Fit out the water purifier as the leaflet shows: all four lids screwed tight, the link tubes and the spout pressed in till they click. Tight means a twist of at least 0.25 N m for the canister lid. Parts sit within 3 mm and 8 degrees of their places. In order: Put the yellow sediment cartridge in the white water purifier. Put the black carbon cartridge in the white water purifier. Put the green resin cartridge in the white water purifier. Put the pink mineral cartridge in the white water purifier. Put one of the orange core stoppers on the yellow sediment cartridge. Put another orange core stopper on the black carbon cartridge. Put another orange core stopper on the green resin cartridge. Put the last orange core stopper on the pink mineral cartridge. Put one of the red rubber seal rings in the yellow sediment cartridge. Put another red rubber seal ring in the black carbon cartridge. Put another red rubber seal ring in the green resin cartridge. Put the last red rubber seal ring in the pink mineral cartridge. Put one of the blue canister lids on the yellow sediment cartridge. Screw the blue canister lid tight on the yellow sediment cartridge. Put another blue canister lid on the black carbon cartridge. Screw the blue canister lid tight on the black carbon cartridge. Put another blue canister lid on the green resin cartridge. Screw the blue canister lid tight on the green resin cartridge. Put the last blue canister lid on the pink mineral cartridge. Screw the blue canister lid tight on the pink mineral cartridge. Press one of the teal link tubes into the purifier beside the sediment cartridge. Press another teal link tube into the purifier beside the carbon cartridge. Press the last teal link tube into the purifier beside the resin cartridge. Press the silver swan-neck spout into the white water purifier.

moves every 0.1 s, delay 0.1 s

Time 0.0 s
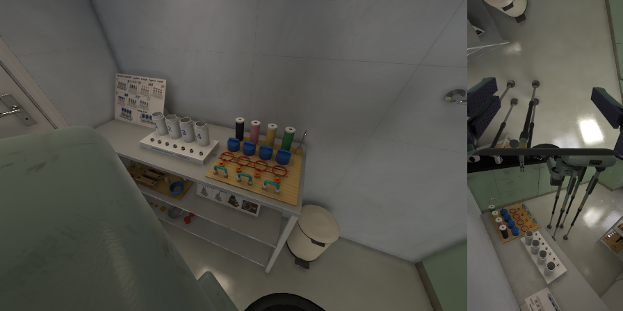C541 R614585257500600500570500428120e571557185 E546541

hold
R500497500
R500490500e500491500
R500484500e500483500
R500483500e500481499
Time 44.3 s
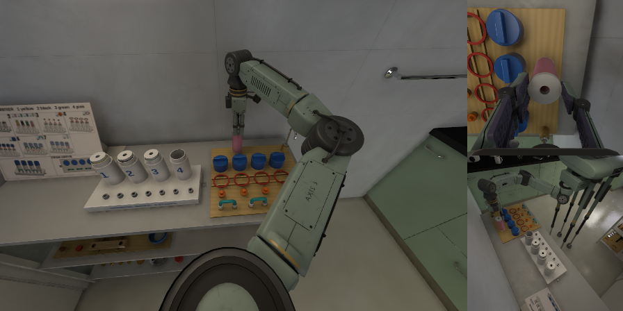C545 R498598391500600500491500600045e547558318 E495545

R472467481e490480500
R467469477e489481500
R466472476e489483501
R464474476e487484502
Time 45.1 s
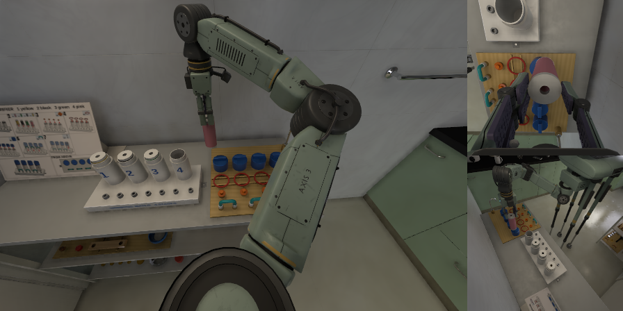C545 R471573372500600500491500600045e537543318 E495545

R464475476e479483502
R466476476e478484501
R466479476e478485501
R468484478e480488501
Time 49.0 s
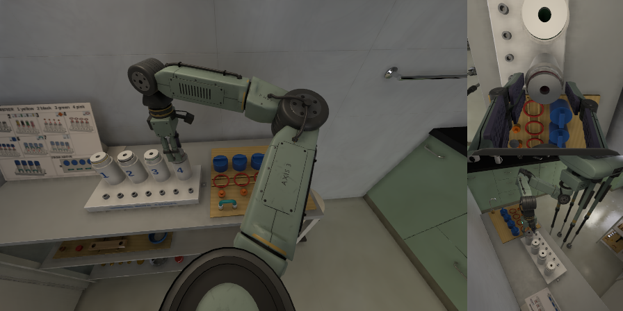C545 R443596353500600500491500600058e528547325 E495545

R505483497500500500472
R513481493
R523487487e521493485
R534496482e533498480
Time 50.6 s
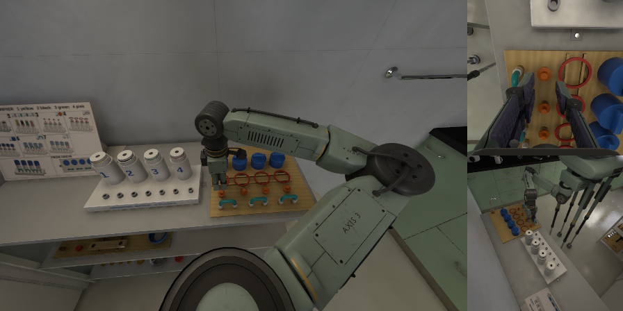C545 R482613332500600500491500600030e566561298 E495545

hold
R500500500
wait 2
R500506500
R501512499
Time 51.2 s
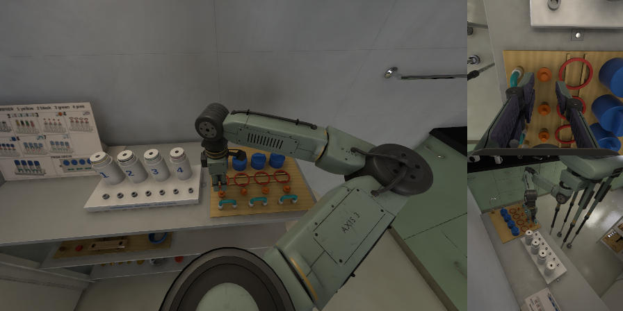C545 R482614332500600500491500600030e566561299 E495545

R501518499
R501520499
R500519500
R500516500e501505500
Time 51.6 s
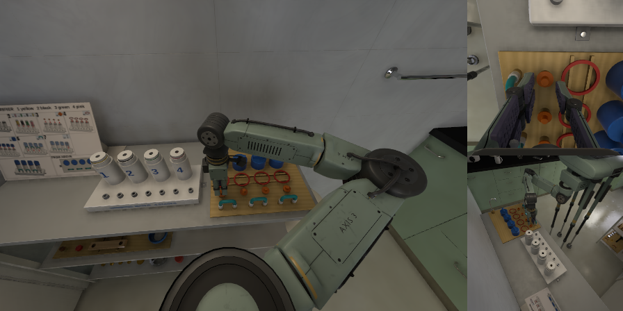C545 R483622331500600500491500600030e567565299 E495545

R500512499
R500507500
R500503500
hold
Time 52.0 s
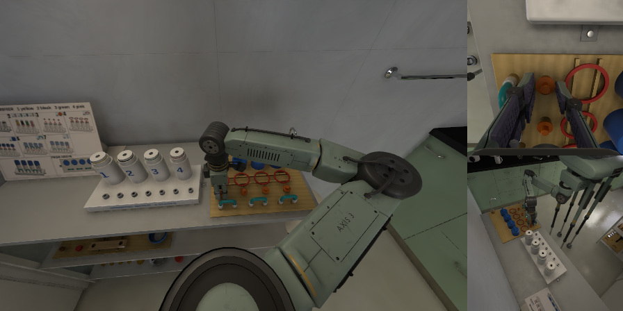C545 R483627331500600500491500600030e567567299 E495545

R500500500500500500470
hold
hold
hold
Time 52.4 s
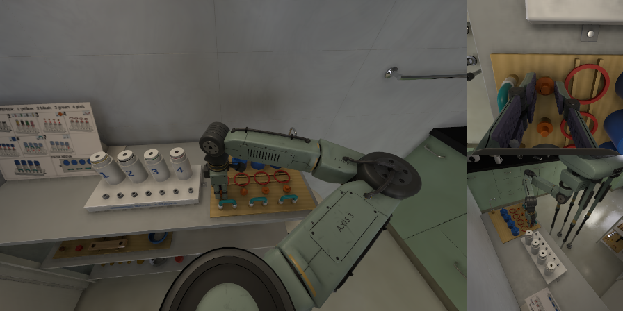C545 R483627331500600500491500600022e567568299 E495545

hold
hold
hold
hold
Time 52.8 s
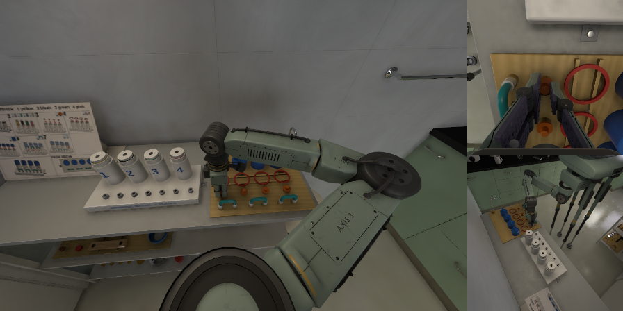C545 R483627331500600500491500600012e567568299 E495545

hold
hold
R500494500
R500488500
R500481500
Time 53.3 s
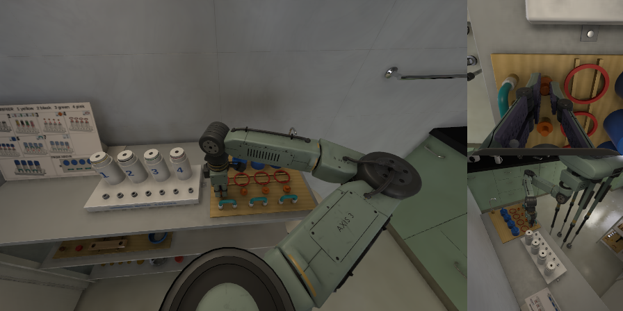C545 R483627331500600500491500600012e567567299 E495545

R498474500
R489467502e490481508
R477465504e482476517
R466467505e473475525
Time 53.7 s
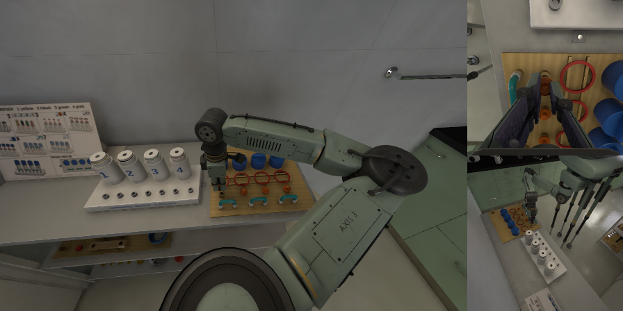C545 R482617332500600500491500600012e565562300 E495545

R459470506e467477529
R456473506e463479529
R455476507e461480526
R454477507e459480523
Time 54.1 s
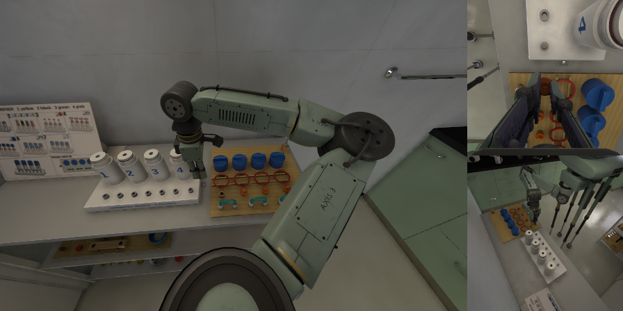C545 R466603334501600500491500600012e550551312 E495545

R452477507e457483522
R452479507e456485519
R452481507e455496521
R452483507e452504522
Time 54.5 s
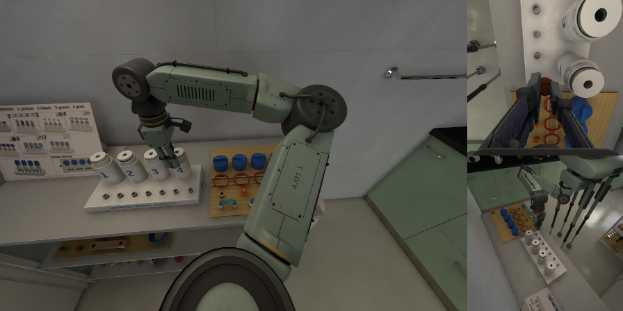C545 R443591337501600499491501600012e530543322 E495545

R451485508e451499516
R451486508e452493509
R449485507e450493506
R450487507e452494502
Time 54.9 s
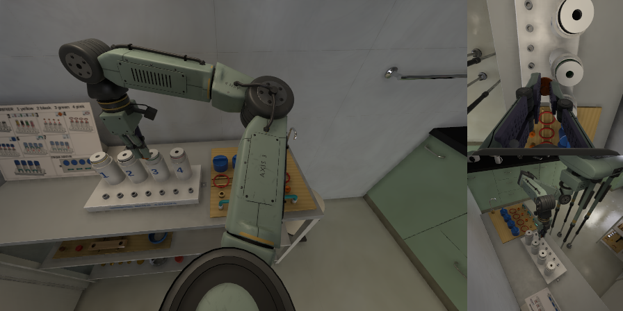C545 R421584341501600499491501600012e508542330 E495545

R449486508e449495499
R450486508e449496496
R450488508501500501500e447498493
R453491508e449500490
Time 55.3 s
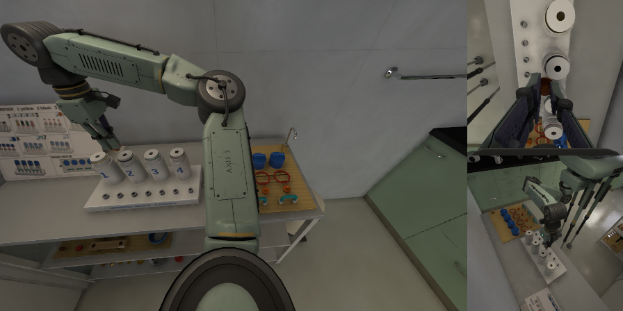C545 R401578343501600499491501600012e484540329 E495545

R455494508e451502488
R464502506
R476509504
R488513503
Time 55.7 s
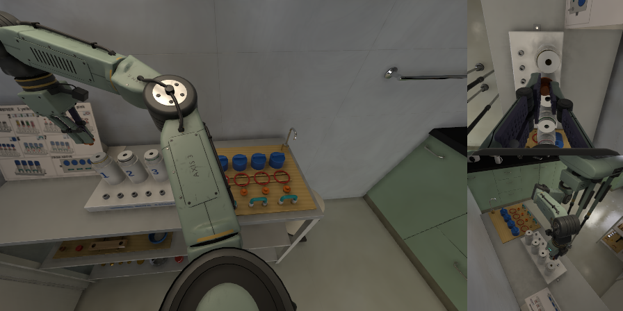C545 R379576346501600499491501600012e463541325 E495545

R497512502
R500508501
hold
hold
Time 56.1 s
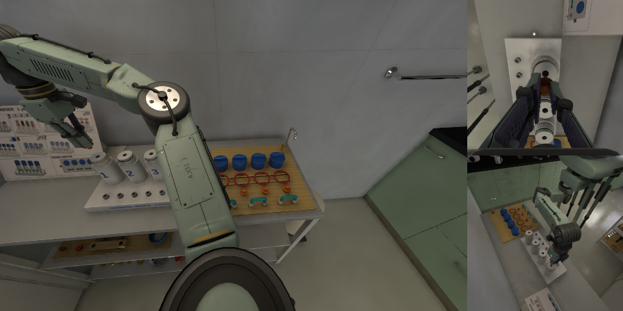C545 R376580347500600500491500600012e460544325 E495545

hold
R500511500
R500520501
R500521501e504508505
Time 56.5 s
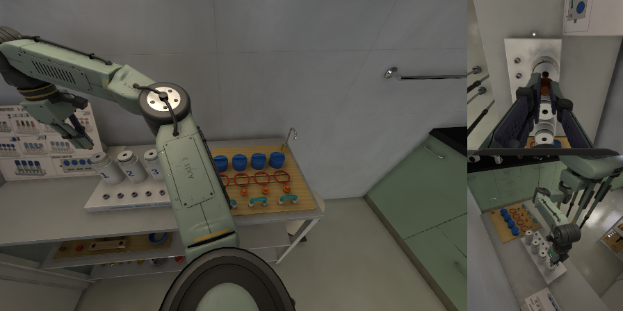C545 R376582347500600500491500600012e460545326 E495545

R500517500e504504503
R500514499
R500511500
R500509501
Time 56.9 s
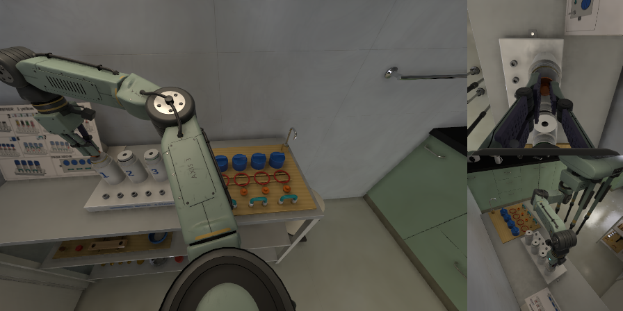C545 R376590347500600500491500600012e462547327 E495545

R500507500
hold
R500501500
hold
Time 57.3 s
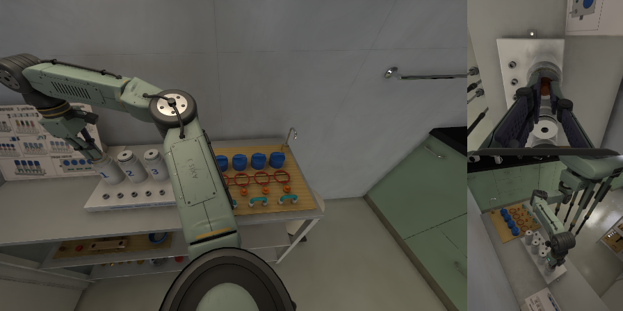C545 R376592347500600500491500600012e463549328 E495545

hold
R500501500500500500514
R500501500500500500513
hold
hold
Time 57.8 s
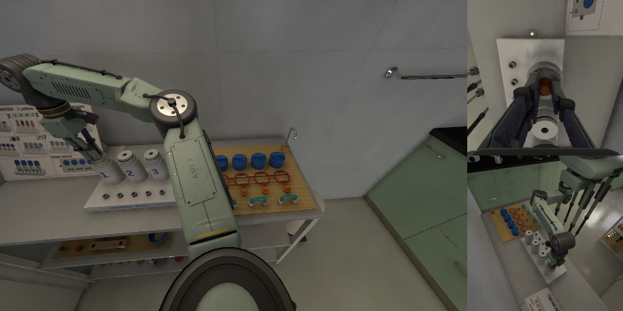C545 R376593347500600500491500600020e463549328 E495545

hold
hold
R500496500
R500487500
R504478500500500500505
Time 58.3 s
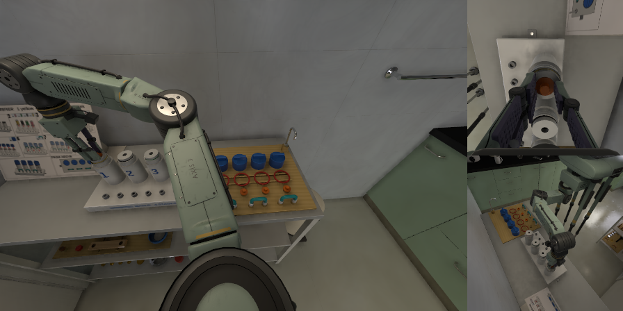C545 R376593347500600500491500600025e463549328 E495545

R512471499e508484496
R524474497
R538486496
R547497496e550493509
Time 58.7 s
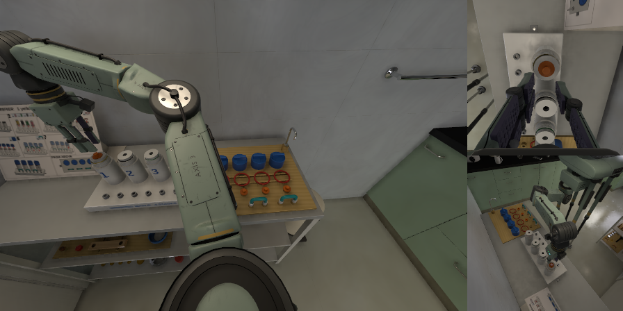C545 R382581346500600500491500600030e467543327 E495545

R551501495e554494507
R552502494e553498504
R552503494e553500501
R551504495e550501498
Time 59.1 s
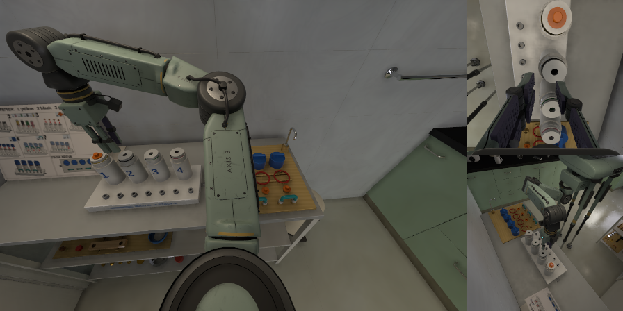C545 R403581344499600501491499600030e491541330 E495545

R551504495e551502495
R552503494e550505493
R552503494e548506490
R552504495e548507487
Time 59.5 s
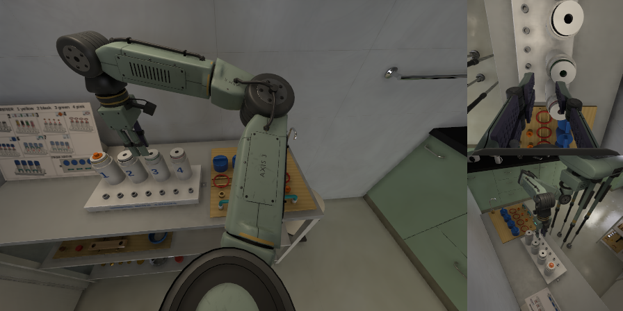C545 R423582342499600501491499600030e513542328 E495545

R552505495e547509485
R551507494e546512483
R550510494e544514480
R550514495e543517478
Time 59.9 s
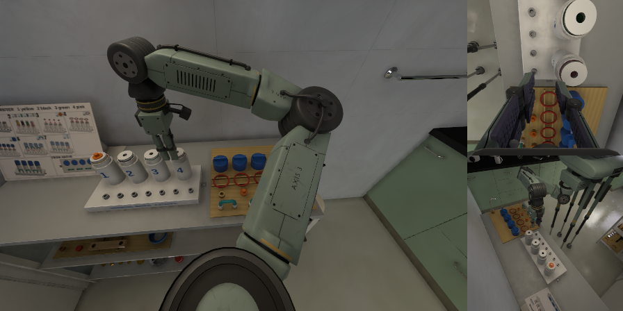C545 R448584339499600501491499600030e535546321 E495545

R550518495e543520476
R547520495e540512470
R547521495e538505463
R547521495e536511463
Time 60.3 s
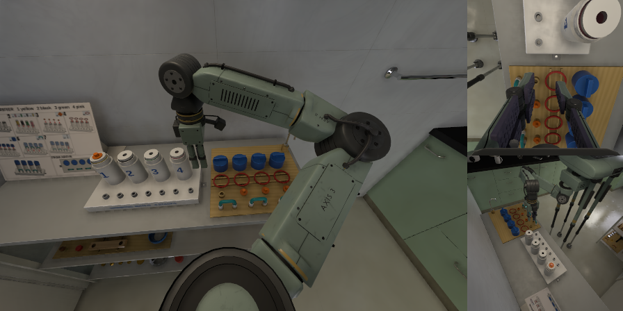C545 R468590337499600500491500600030e554553310 E495545

R546521495e532509461
R545522495e528504458
R543523495e525511461
R537525496e520518469
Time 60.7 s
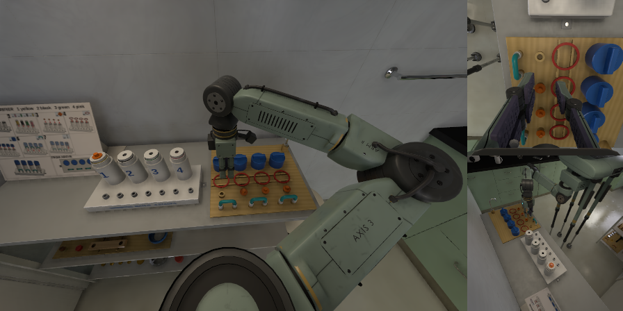C545 R491601335499600500491500600030e569556292 E495545

R526525498e514518479
R516522498
R506516499
R501510500
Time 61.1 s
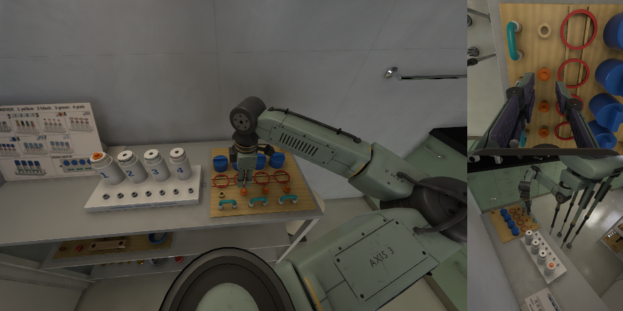C545 R503611334499600500491500600030e576564281 E495545

R499505500
R500502500
hold
hold
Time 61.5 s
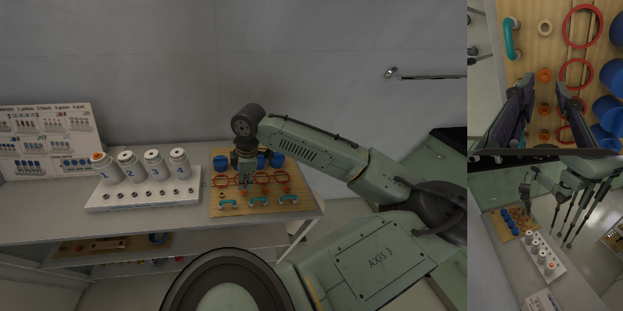C545 R503615334500600500491500600030e576566281 E495545

hold
R500508499
R501518499
R501523500
R500524500e502510499
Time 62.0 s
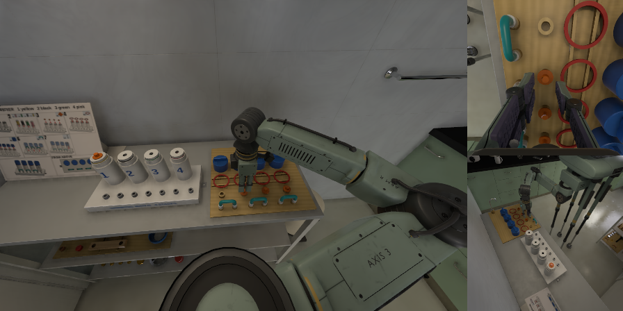C545 R504619333500600500491500600030e577568281 E495545

R500519499e501507499
R500512500e501504499
R500505500
hold
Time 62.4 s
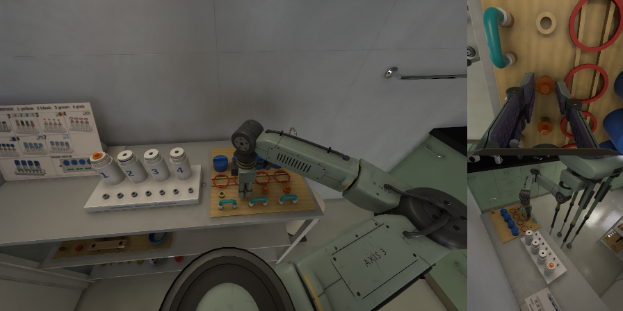C545 R504627333500600500491500600030e577571281 E495545

R500500500
R500500500500500500470
hold
hold
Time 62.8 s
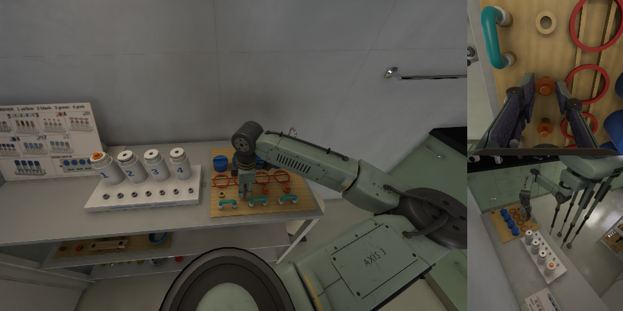C545 R504628333500600500491500600029e577572281 E495545

hold
hold
hold
hold
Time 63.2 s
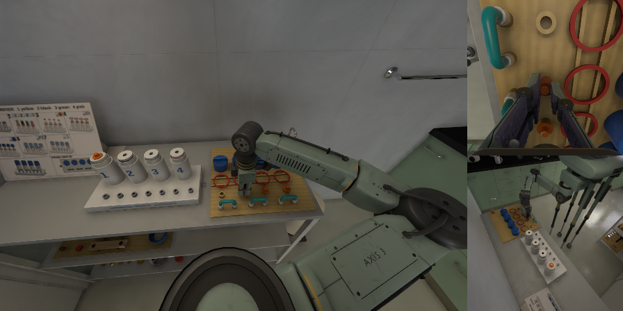C545 R504628333500600500491500600013e577572281 E495545

hold
hold
hold
R500494500
R500488500
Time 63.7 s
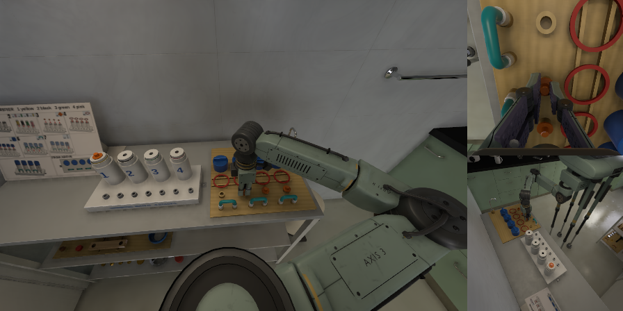C545 R504628333500600500491500600012e577572281 E495545

R500481500
R498475501
R489469502e493481510
R478466503e487476520
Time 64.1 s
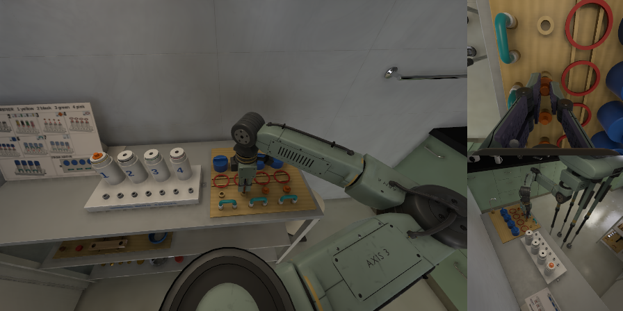C545 R504621333500600500491500600012e577568281 E495545

R466468505e481476530
R458472507e475476536
R455475507e470476537
R454477507e469478534
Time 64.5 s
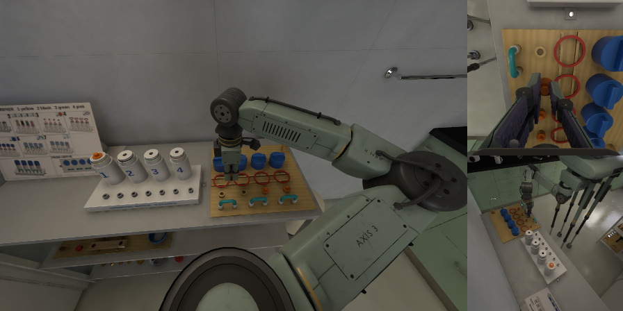C545 R489605335500600500491500600012e568557293 E495545

R453478507e466479533
R454478507e464480530
R453478507e462480527
R453479507e460482525
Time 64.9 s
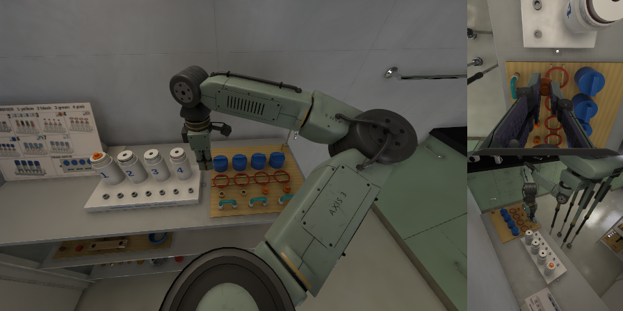C545 R469595338501600500491500600012e553547308 E495545

R453481507e459493528
R452482508e457501529
R451484508
R451484507
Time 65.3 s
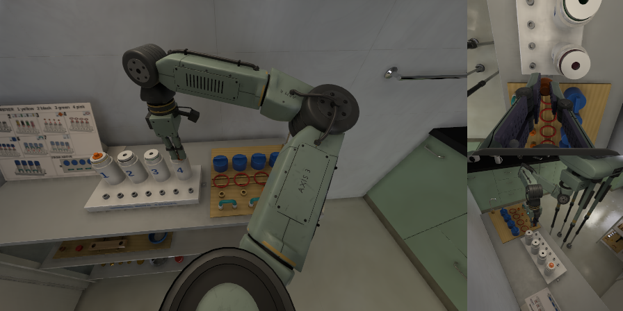C545 R451587341500600499491501600012e534543320 E495545

R450485507
R450486508e453489509
R450487508e452490506
R450487508e450493504
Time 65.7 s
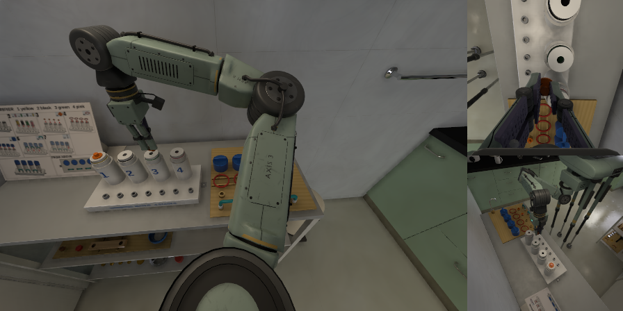C545 R426579345501600499491501600012e512539327 E495545

R453491508e452496502
R456495507
R465502506
R475509504
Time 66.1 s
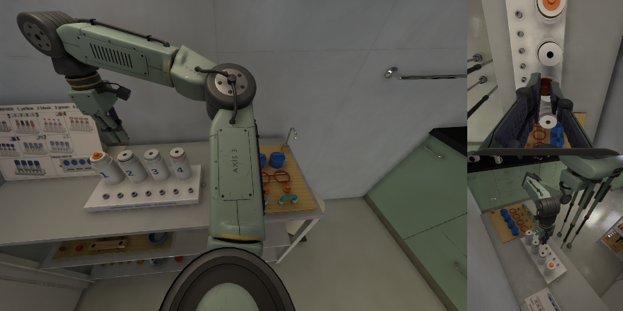C545 R405575348501600499491501600012e490537328 E495545

R488512503
R497511502
R501508501
R501504500
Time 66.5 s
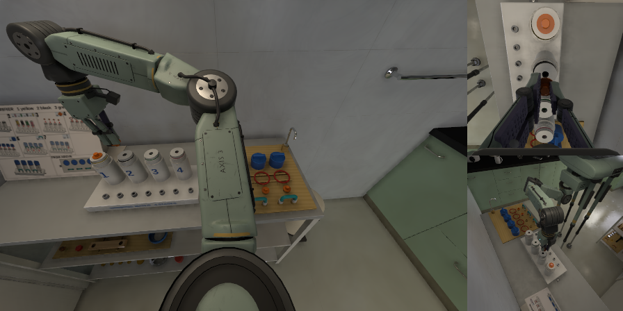C545 R398579349500600500491500600012e483540329 E495545

hold
hold
R500510500e503501501
R500519500e504505503
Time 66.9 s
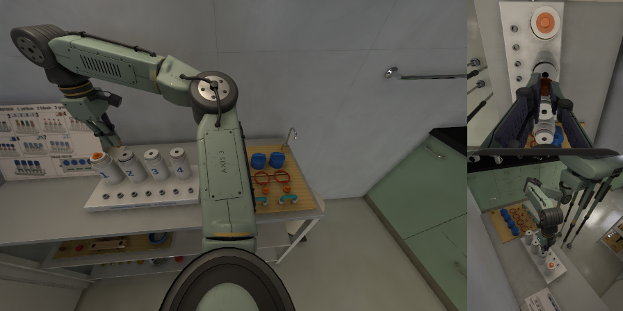C545 R398580349500600500491500600012e484540330 E495545

R500521501e504508504
R500517500e503507503
R500513499
R500511500
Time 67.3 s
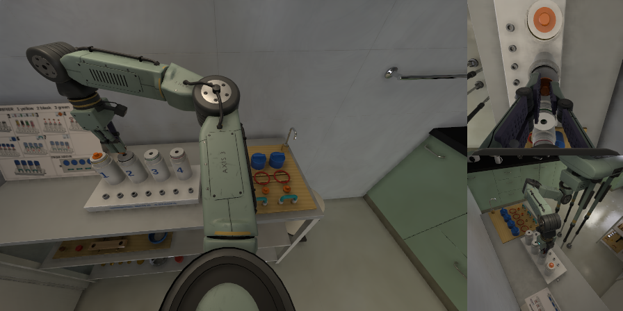C545 R398588349500600500491500600012e485543331 E495545

R500509501
R500507500
hold
hold
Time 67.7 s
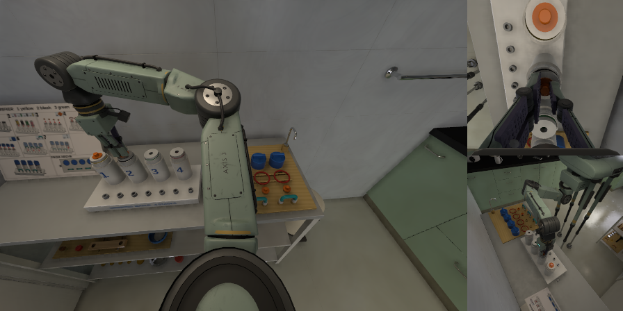C545 R398592349500600500491500600012e486545332 E495545

R500501500500500500514
R500501500500500500513
hold
hold
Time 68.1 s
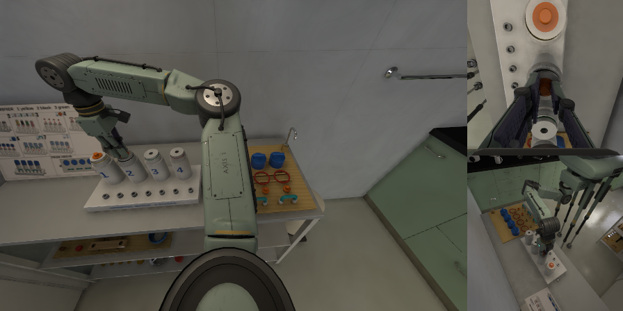C545 R398593349500600500491500600019e486545332 E495545

R500498500
R500490500
R502481500500500500505
R510473499500501500500e507486494
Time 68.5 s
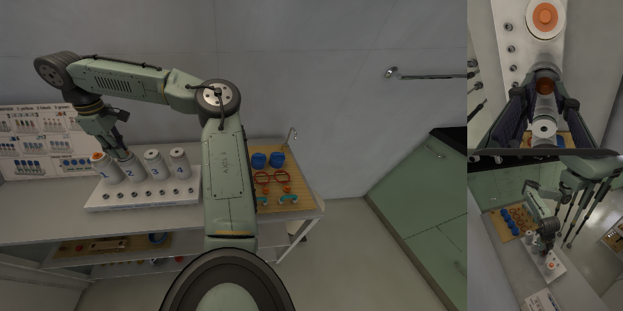C545 R398592349500600500491500600025e486544332 E495545

R521471498500502500500e517483493
R535481496500502500500e533491496
R547494495500502500500e545507503
R553502495500502500500
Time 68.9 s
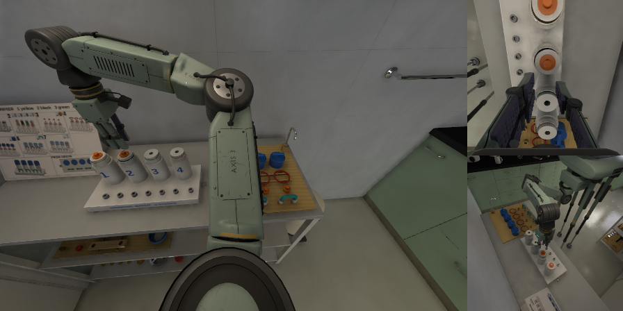C545 R405581348500600500493500600030e494539330 E495545

R554504494499503500500
R554504493499503499500
R553505494499503499500e549506487
R555507494499503499500e551506482
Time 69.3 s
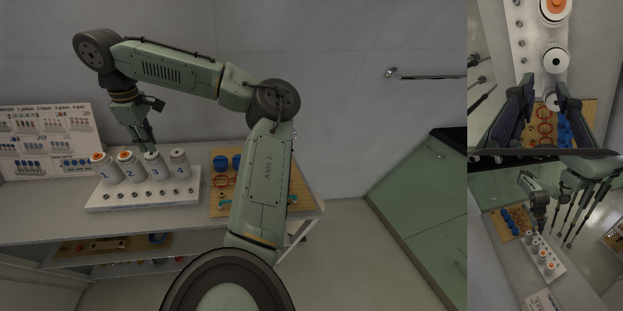C545 R431581345499600501497499600030e517544328 E495545

R556507494499504499500e550501476
R554509494499504499500e548503474
R554511494499504499500e547511474
R551514495499503500500e543516474
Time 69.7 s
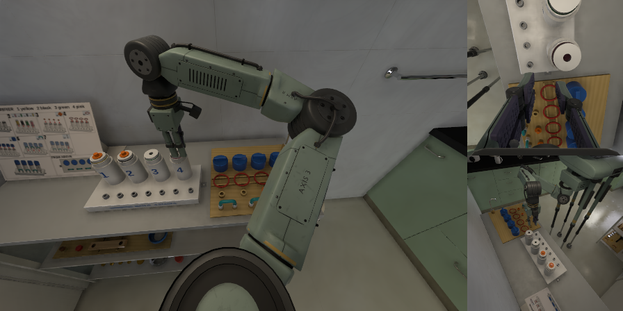C545 R455585343500600501503499600030e540546318 E495545

R553517494499503500500e542518470
R552517494500504499500e539516467
R552517494500504499500e536511462
R551517494499503499500e533502456
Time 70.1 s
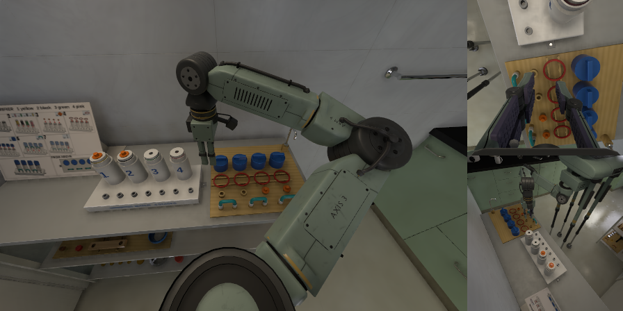C545 R478591340499600501508499600030e559553305 E495545

R551517494499503499500e529500453
R552517495500503500500e526508455
R552517495500503500500e524514456
R550518495500503499500e518504455
